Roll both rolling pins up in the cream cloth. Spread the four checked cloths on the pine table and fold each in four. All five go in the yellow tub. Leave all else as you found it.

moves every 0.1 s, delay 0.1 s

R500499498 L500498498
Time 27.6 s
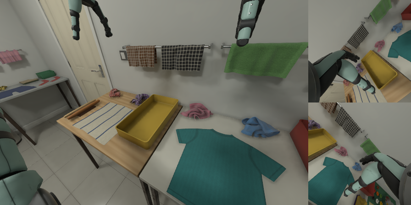C533 R533506303500600500554500584081t513490603i518589604m503590605e566486227 L457501341500600500446500416081t513510603i518411604m503410605e403513298 E533526

E493500
E474501
R501498498 E446502
E415503
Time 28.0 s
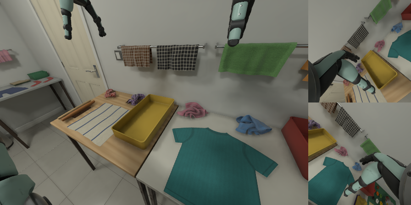C533 R531506304500600499551500586081t513490603i518589604m503590605e566485230 L453501340500600500449500414081t513510603i518411604m503410605e401513295 E531526

E387503
E365504
E350505
E343505
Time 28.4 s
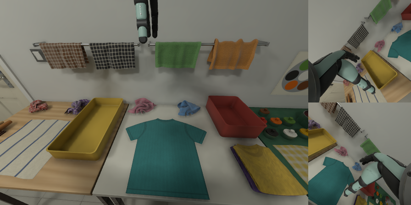C535 R495506311500600500510500600081t513490603i518589604m503590605e559485259 L409500310500600500490500400081t513510603i518411604m503410605e381512247 E505527

E344505
E354504
E371504
E396503
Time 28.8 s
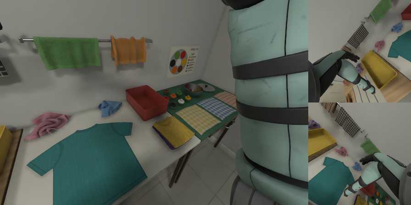C534 R439506287501600500439500579081t513490603i518589604m503590605e521485292 L377501228500600500561500421081t513510603i518411604m503410605e399512163 E462528

E426502
E458501
hold
hold
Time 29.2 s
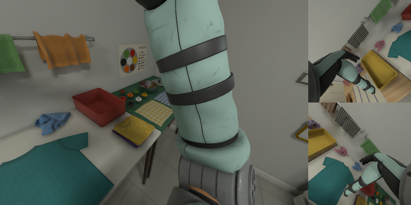C533 R423507266501600500417500556081t513490603i518589604m503590605e499486296 L383501190500600500583500444081t513510603i518411604m503410605e424513135 E443529

hold
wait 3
E502501
E513502
E533504
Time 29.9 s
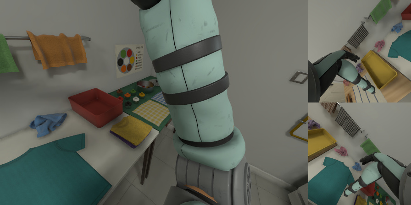C533 R423507265501600500417500555081t513490603i518589604m503590605e498486296 L383501189500600500583500445081t513510603i518411604m503410605e425513134 E443529

E560507
E587510
E612513
E633516
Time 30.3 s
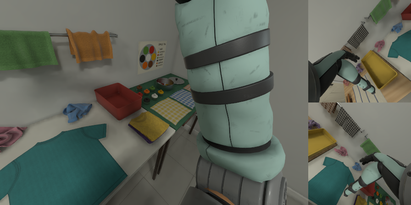C535 R430506277501600500427500568081t513490603i518589604m503590605e510485295 L378500209500600500573500431081t513510603i518411604m503410605e411512148 E452530

E651518
E663520
E669520
E669520
